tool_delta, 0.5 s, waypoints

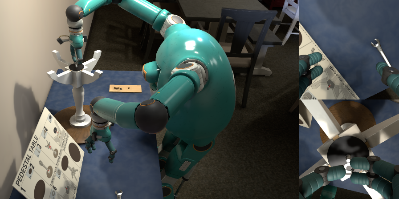R -287 691 1282, 0 100 1, -41 -1 91, 5, tips 0 -13 129, 12 9 131, -12 9 130. L -134 886 893, -1 100 0, 83 0 -55, 82, tips 0 50 145, 12 -49 147, -12 -49 147. Base. Camera 1059, 4 56 82, 100 -7 0

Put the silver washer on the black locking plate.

R509499506500501502495t500502498i500498499m500497498 L500500500t500500500i500500500m500500500 B500500500
